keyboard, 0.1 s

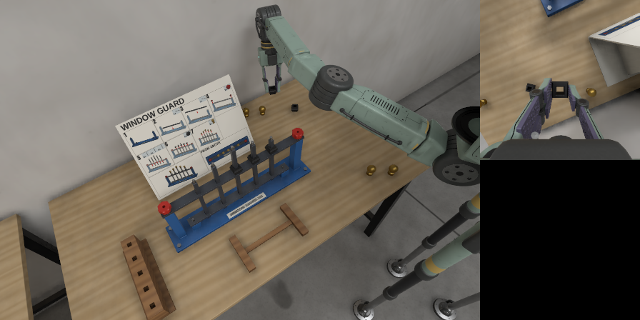R 58 710 883, 3 97 -25, -99 0 -12, 28. Base. Camera 874, -8 80 60, 100 9 0

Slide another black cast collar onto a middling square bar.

> a9 r8 s15 q8 x28
